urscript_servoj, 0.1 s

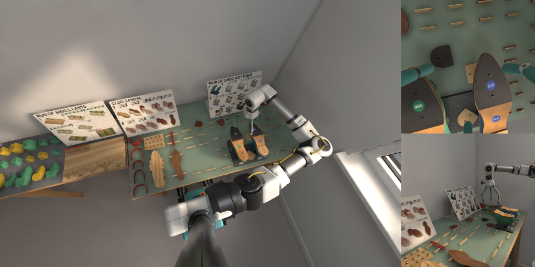R joints 51 81 -45 105 -103 102 -27, 407 -471 964, -6 -17 -98, -67 -73 16, 121, tips 0 -67 200, 58 33 200, -58 34 200. Torso joints 377. Base. Camera 52 -29 1879, 39 -11 -91, -29 -96 -1
servoj([0.8878, 1.4131, -0.7910, 1.8379, -1.7924, 1.7888, -0.4776])
rq_move(78)
set_thumb([0.000, -0.067, 0.200])
set_index([0.058, 0.033, 0.200])
set_middle([-0.058, 0.034, 0.200])
set_torso([0.377])
set_base([0.000, 0.000, 0.0000])

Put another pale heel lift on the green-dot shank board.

servoj([0.9221, 1.2809, -0.8380, 1.8692, -2.1246, 1.9318, -0.1092])
rq_move(41)
set_thumb([0.000, -0.080, 0.200])
set_index([0.069, 0.040, 0.200])
set_middle([-0.069, 0.040, 0.200])
set_base([0.000, 0.000, -0.0001])
